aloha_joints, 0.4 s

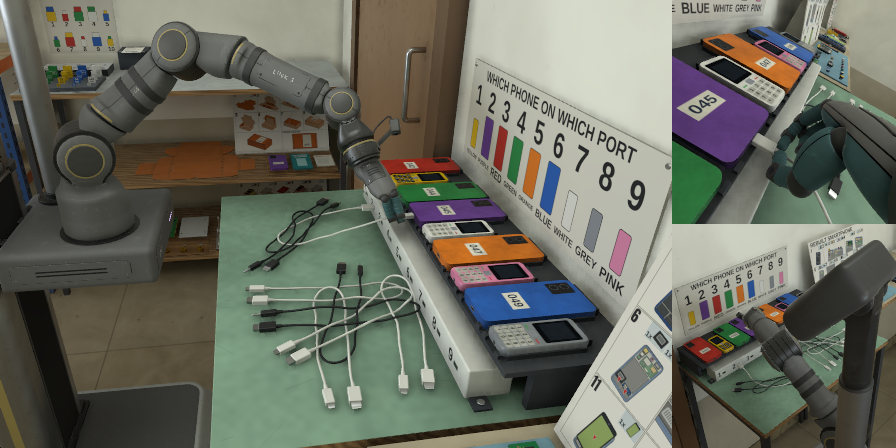R joints -14 43 -40 77 -9 40 91, 612 -204 66, 37 1 -93, 1 -100 0, 0, tips 15 31 90, 17 44 92, 5 37 57. Torso joints 467. Base. Camera 377 -1024 502, 14 88 -46, 99 -14 1
[-0.249, 0.746, -0.702, 1.347, -0.161, 0.693, 1.595, 0.00, 0.015, 0.031, 0.090, 0.017, 0.044, 0.092, 0.005, 0.037, 0.057, 0.467, 0.000, 0.000, 0.000]

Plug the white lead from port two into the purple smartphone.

[-0.265, 0.726, -0.711, 1.381, -0.169, 0.675, 1.600, 0.00, 0.016, 0.040, 0.085, 0.018, 0.034, 0.085, 0.005, 0.037, 0.054, 0.467, 0.000, 0.000, 0.000]
